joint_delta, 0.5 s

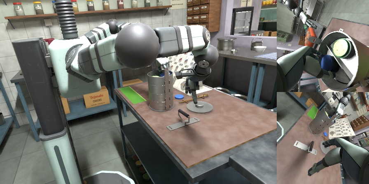R joints 140 72 41 106 51 -34 -116, 442 -309 976, 1 1 -100, 37 93 1, 81, tips 13 -10 103, 20 89 104, 5 90 105, -8 34 55. L joints 114 29 67 104 34 -10 -97, 503 5 982, 25 0 -97, -9 100 -2, 41, tips 13 -1 104, 12 -71 105, 5 -38 52, -9 -36 47. Torso joints 719. Base. Camera 32 -829 1268, 32 87 -37, 92 -37 -9

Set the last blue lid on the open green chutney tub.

R500500500499500500500500t500499500i500500500r500500500 L534494508471516451507499t500499500i501495500m500501508r501502506 B500500500
